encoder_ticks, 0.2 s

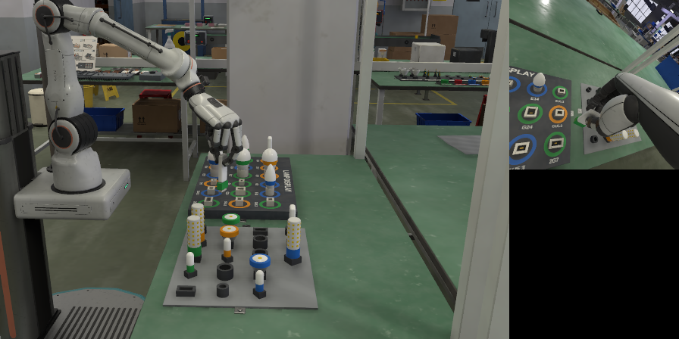R joints 15 -10 124 -25 35 15, 546 -139 188, 1 -1 -100, 89 -46 1, 9, tips 21 51 176, 33 81 178, 9 82 177, -14 61 79, -31 59 72. Torso joints 418. Base. Camera 678 -1632 662, -3 95 -32, 100 3 1
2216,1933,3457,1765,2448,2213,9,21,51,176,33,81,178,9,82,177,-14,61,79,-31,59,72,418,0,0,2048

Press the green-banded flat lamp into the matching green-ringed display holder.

2240,1899,3484,1932,2443,1967,0,23,71,169,31,69,174,8,72,172,-14,61,79,-30,59,73,418,0,0,2048
